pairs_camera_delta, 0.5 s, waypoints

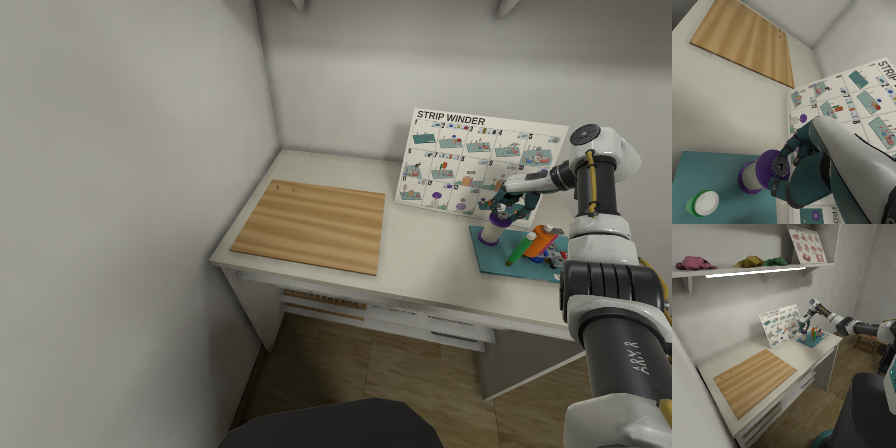R 448 -28 693, -1 69 72, -80 -44 41, 16, tips 15 25 124, 15 69 125, 7 43 74, -10 40 66, -22 39 59. Base. Head -8 43. Camera 598, 0 -69 -72

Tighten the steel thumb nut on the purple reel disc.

position x=+0 y=+0 z=+0 rotation rx=+0.3 ry=+4.5 rz=+4.2 grip=-16 thumb thumb_x=+1 thumb_y=+13 thumb_z=-3 index index_x=+1 index_y=-14 index_z=-3 middle middle_x=+0 middle_y=+1 middle_z=-2 ring ring_x=+0 ring_y=+0 ring_z=-2 little little_x=+1 little_y=+0 little_z=-2 | base forward=+0 left=+0 turn_left=+0.0
